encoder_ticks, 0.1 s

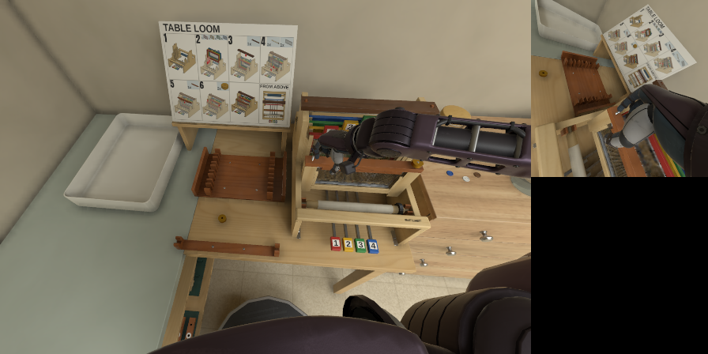R joints 90 75 -105 129 55 -49 44, 431 -216 1045, 1 0 -100, 92 38 0, 28, tips 12 12 105, 13 67 105, 5 37 62, -9 34 55, -18 33 50. Torso joints 777. Base. Head -10 56. Camera 120 -15 1486, 55 -9 -83, -17 -99 0
3077,2906,848,3517,2671,1494,2550,28,12,12,105,13,67,105,5,37,62,-9,34,55,-18,33,50,777,0,0,2048,1936,2684

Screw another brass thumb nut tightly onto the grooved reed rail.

3053,2783,873,3544,2593,1402,2722,28,13,11,105,13,67,105,5,37,63,-9,34,55,-18,33,50,777,0,0,2048,1936,2683
